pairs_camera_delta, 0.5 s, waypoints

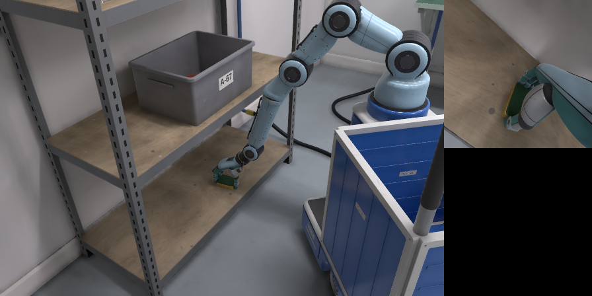R 19 168 1919, -1 81 59, -89 -28 36, 83, tips 18 5 148, 25 105 149, 5 106 149, -15 104 145, -33 105 130. Camera 1344, -5 -82 -56

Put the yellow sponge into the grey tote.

position x=+10 y=-19 z=-24 rotation rx=+0.0 ry=-0.6 rz=-0.3 grip=-27 thumb thumb_x=+0 thumb_y=+14 thumb_z=+0 index index_x=+0 index_y=-9 index_z=+0 middle middle_x=+0 middle_y=-6 middle_z=+0 ring ring_x=+0 ring_y=-7 ring_z=+0 little little_x=+0 little_y=-5 little_z=+0
